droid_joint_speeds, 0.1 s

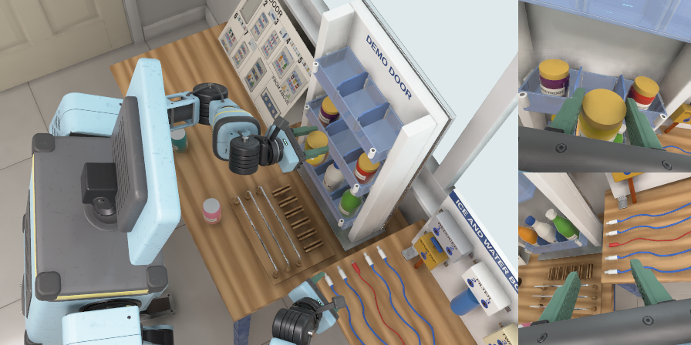R joints 98 60 -79 121 65 -49 44, 533 -176 307, 58 47 -66, 47 -86 -21, 65. L joints 81 25 -52 123 0 -108 59, 566 163 427, 92 22 -32, 23 -97 0, 51. Torso joints 461. Base. Camera 253 -499 1712, 11 42 -90, 98 -18 4

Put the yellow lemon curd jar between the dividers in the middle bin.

[0.00, 0.00, 0.00, 0.00, 0.00, 0.00, 0.00, 0.41, 0.16, -0.06, 0.13, -0.25, 0.12, 0.11, -0.14, 0.63, 0.000, 0.000, 0.000, 0.00]
